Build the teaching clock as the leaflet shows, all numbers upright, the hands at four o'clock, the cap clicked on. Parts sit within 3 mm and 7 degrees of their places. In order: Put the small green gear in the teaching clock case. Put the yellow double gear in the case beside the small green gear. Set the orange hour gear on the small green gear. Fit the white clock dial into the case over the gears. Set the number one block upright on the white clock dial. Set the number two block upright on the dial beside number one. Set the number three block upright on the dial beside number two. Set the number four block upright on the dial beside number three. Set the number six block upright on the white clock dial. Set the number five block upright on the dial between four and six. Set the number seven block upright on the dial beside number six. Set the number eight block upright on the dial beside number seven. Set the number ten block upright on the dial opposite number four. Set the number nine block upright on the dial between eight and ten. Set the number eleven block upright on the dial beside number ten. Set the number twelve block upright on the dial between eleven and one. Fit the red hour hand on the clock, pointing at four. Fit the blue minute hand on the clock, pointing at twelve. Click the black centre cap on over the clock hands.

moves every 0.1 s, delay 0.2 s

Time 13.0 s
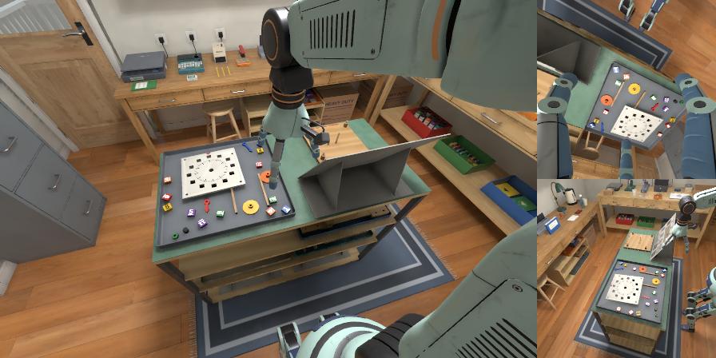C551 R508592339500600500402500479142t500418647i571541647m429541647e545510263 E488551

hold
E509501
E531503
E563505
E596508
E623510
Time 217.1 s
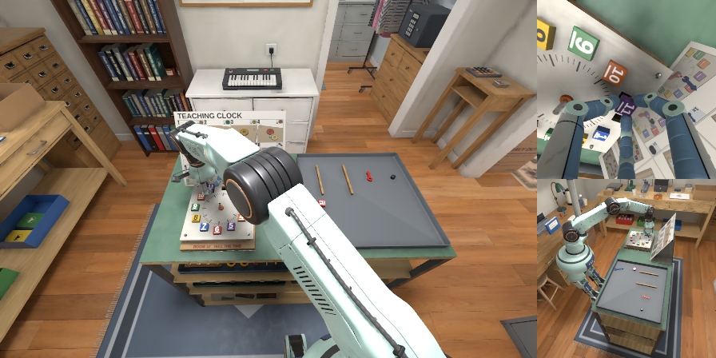C550 R444659371503600509497491600025t500481645i518510647m481511646e497569304 E500550

R500502499
R500505497501501501500
R499506498
R500506499
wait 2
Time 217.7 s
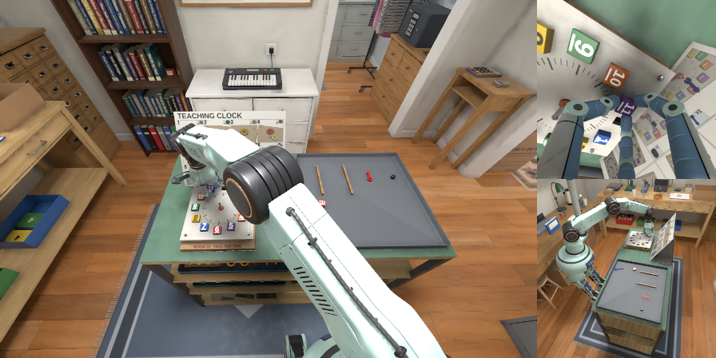C550 R444661371502599510498490599025t500481645i518510647m481511646e497568303 E500550

R500500500t500504499m514497494
hold
Rt500503499i489497496m511497496
Rt500501500i496499499m504499499
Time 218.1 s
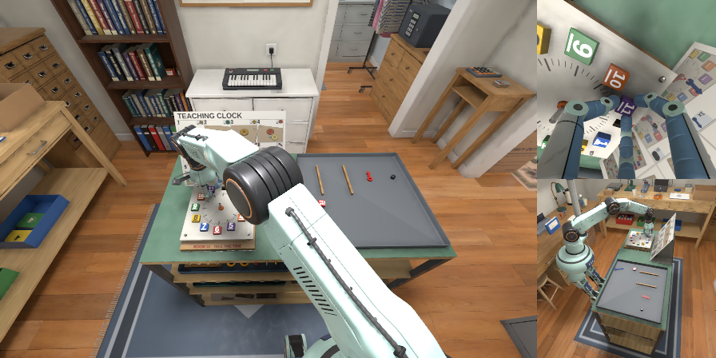C550 R444662371502600510498490599025t500481646i518510647m481511646e497568303 E500550

Rt500499500i501500500m499500500
Rt500496500i502501500m497501500
Rt500495500i503502500m497502500
Rt500496500
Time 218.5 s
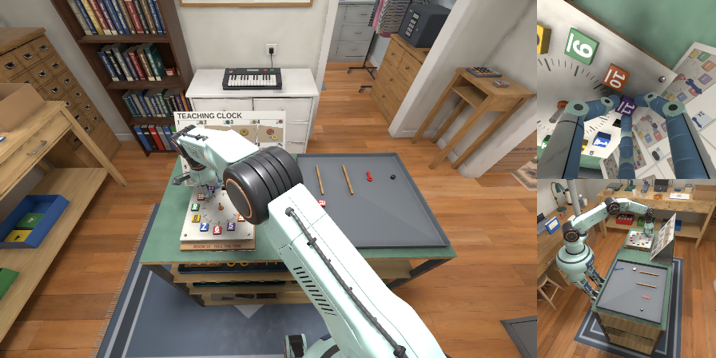C550 R444662371502600510498490600026t500481646i519511647m481511647e497568303 E500550

Rm499501500
Rt500498500
R500499500t500497500i501501499m499500499
R500493500
R503485500500499499500i502501500m499501500
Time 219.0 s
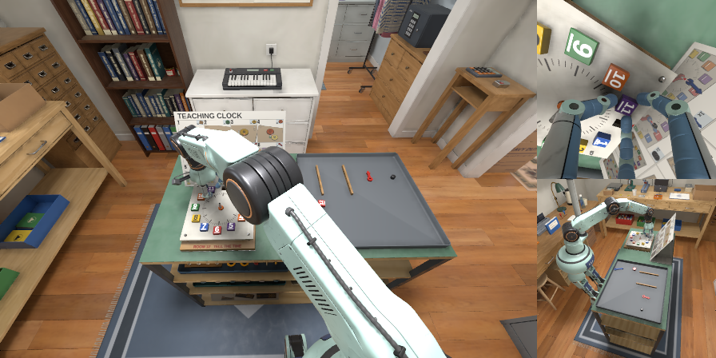C550 R444662371502600510498490600034t500477645i522512647m478513647e497568303 E500550

R517481498499493499500t500499501
R534481497499486499500t500499501
R549488497498481499500t500499501
R558496496498478498500
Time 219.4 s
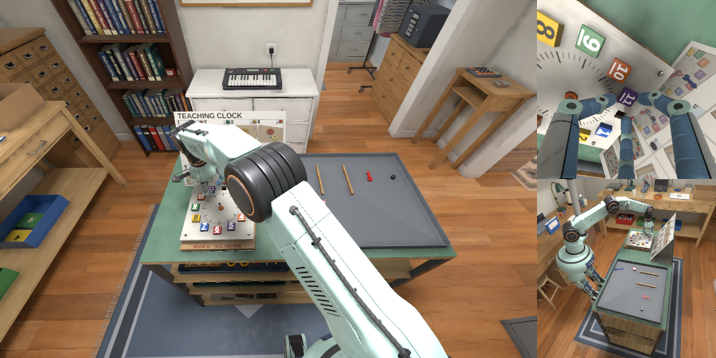C550 R445657371502600510495491599037t500474645i523513647m477513646e499564303 E500550

R561500495498477498500
R561500495497477498500
R561500495497476498500
R560500495498477498500
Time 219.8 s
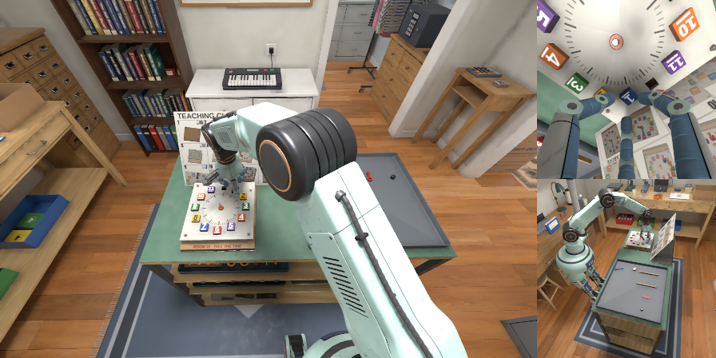C550 R467653369501600508467493594038t500473647i524513647m477514646e513548301 E500550

R560500495498477498500
R560500495497477498500
R560500495497477499500
R560500495498476499500
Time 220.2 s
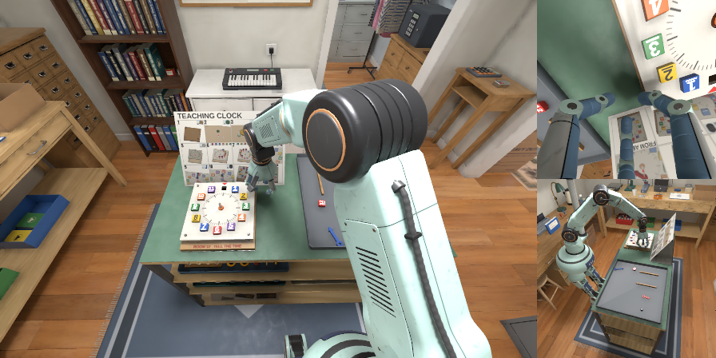C550 R497653367501600506432496573038t500473647i524513647m477514646e527538300 E500550

R559500496498476499500
R560500495498476499500
R559502496498477499500
R557506496498478499500
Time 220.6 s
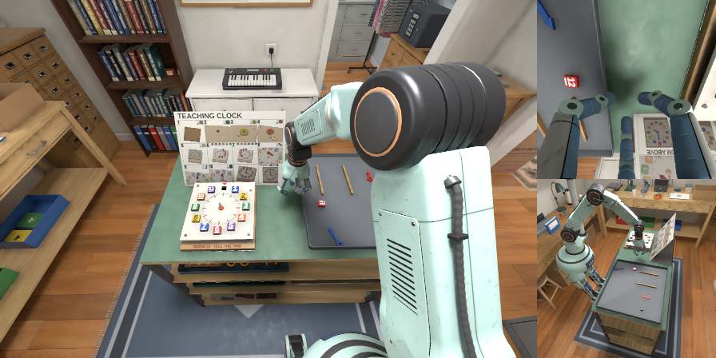C550 R524653365500600503411499545038t500473647i524513647m477514646e539533299 E500550

R542516497499484499500
R526525498499490499500
R511523499499495499500
R503515500
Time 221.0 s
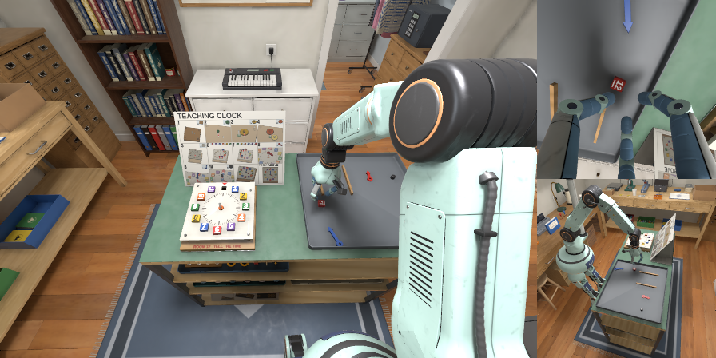C550 R547657363499600500401499516038t500473647i524513647m477514646e550533300 E500550

R501508500
R500503500501500500500
hold
hold
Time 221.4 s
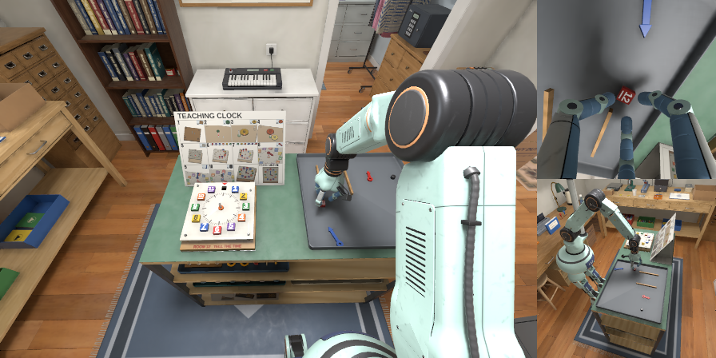C550 R550664363500600500401500511038t500473647i524513647m477514646e551537303 E500550

R500508500500499500500
R500516500500498500500
R500518501
R500514501
